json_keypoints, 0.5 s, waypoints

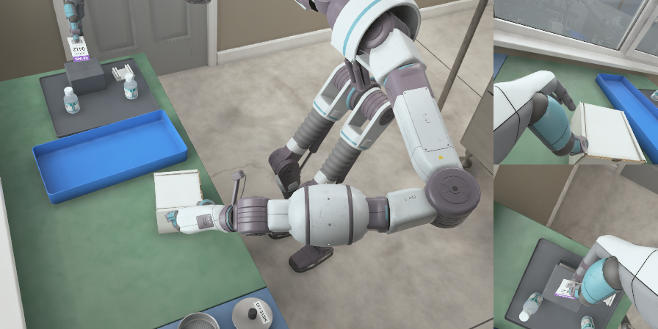R 712 -582 163, 23 78 -59, -4 -59 -80, 0, tips 22 50 152, 26 65 154, 9 54 80. L 675 269 131, -10 -74 -66, -100 8 5, 37, tips 21 -18 153, 21 -98 154, 9 -54 92. Base. Camera 1002 1073 1234, -36 -58 -73, -87 48 5
{"right": {"points": [684.4, -675.5, 233.2, 712.2, -576.1, 171.0, 711.5, -588.0, 154.9], "thumb": [21.6, 50.2, 152.2], "index": [25.5, 65.4, 154.4], "middle": [8.6, 54.0, 79.7]}, "left": {"points": [686.5, 357.5, 210.9, 646.2, 270.9, 132.8, 703.2, 266.1, 129.7], "thumb": [20.8, -18.5, 153.4], "index": [21.3, -97.8, 154.4], "middle": [8.8, -54.4, 92.4]}, "base": [0.0, 0.0, 0.000]}

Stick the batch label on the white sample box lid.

{"right": {"points": [691.9, -595.1, 259.2, 705.3, -493.0, 196.7, 706.3, -505.2, 180.4], "thumb": [23.4, 59.2, 149.1], "index": [26.8, 56.4, 151.0], "middle": [8.6, 56.1, 79.1]}, "left": {"points": [699.9, 340.9, 209.3, 649.7, 259.9, 130.9, 705.7, 248.3, 127.9], "thumb": [20.8, -18.1, 153.4], "index": [21.4, -97.2, 155.1], "middle": [8.8, -54.4, 92.6]}, "base": [-0.1, 0.0, 0.000]}
